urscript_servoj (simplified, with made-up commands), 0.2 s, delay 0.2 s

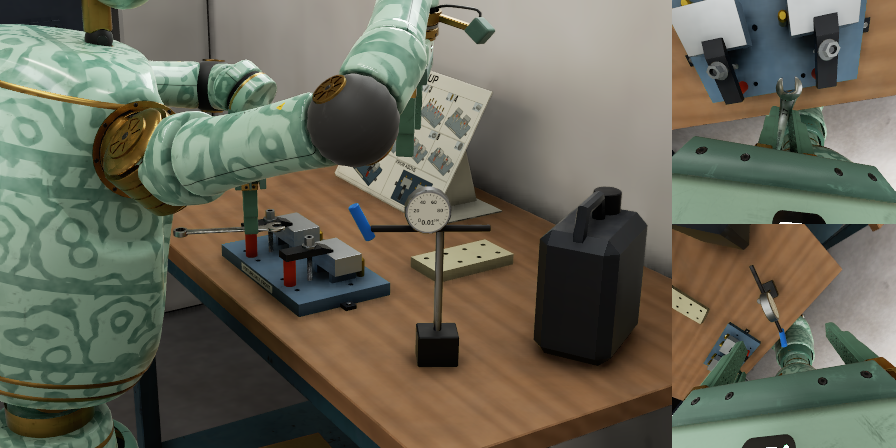R joints 148 67 -99 112 -120 148 -152, 397 -334 333, -1 1 -100, -61 -79 0, 110. L joints 91 16 -80 127 130 -127 -48, 342 25 106, 0 0 -100, -38 -92 0, 15. Torso joints 224. Base. Camera -329 -1454 716, 45 82 -35, 87 -49 -1
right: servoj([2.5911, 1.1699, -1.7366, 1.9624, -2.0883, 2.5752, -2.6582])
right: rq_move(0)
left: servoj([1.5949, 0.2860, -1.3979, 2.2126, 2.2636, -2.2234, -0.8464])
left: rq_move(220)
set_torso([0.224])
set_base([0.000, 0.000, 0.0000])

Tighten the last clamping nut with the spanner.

left: servoj([1.6472, 0.3627, -1.4425, 2.2732, 2.2425, -2.1314, -0.5924])
left: rq_move(255)
set_base([0.000, 0.000, -0.0004])
